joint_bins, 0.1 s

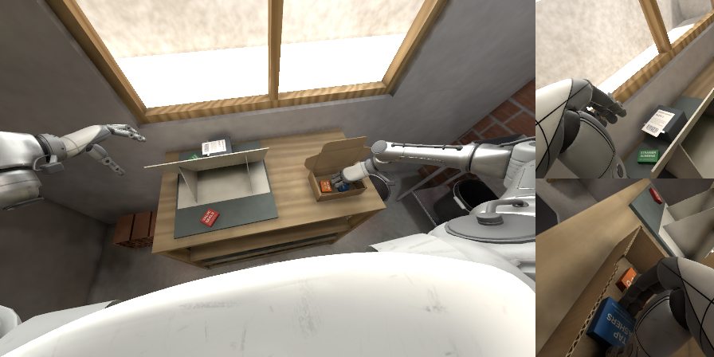R joints 31 75 -69 92 127 -35 -106, 473 -442 803, 22 0 -98, 0 100 0, 45, tips 14 20 134, 25 80 135, 7 81 135, -11 77 131. L joints 55 99 -84 129 33 -8 63, 542 330 1114, 14 -27 -95, -86 44 -25, 100, tips 9 7 134, 25 -109 136, 6 -109 135, -11 -110 132. Torso joints 853. Base. Head -11 58. Camera 121 -13 1537, 52 -10 -85, -19 -98 0

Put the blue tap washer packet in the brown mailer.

128 128 128 128 128 128 128 97 128 123 129 128 131 128 128 130 128 128 129 128 128 128 128 128 128 128 128 245 128 128 128 128 128 128 128 128 128 128 128 128 128 128 128 128 128 128
